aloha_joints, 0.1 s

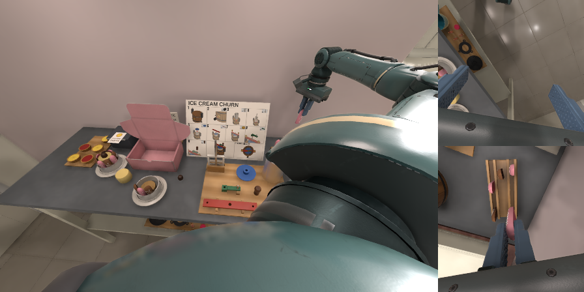R joints 71 104 -74 73 95 -89 75, 244 -707 238, 0 -1 -100, 96 -28 0, 10. L joints 117 63 -82 129 120 -106 71, 300 230 386, 0 0 -100, 0 100 0, 110. Torso joints 470. Base. Head -43 45. Camera 88 -56 581, 52 -49 -70, -69 -73 0
[2.042, 1.094, -1.431, 2.245, 2.103, -1.849, 1.245, 1.00, 1.244, 1.822, -1.295, 1.272, 1.654, -1.552, 1.313, 0.10, 0.470, 0.000, 0.000, 0.000, -0.756, 0.780]

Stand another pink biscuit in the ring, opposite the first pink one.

[2.042, 1.094, -1.430, 2.245, 2.103, -1.849, 1.245, 1.00, 1.264, 1.815, -1.154, 1.445, 1.629, -1.703, 1.289, 0.08, 0.470, 0.000, 0.000, 0.000, -0.755, 0.780]
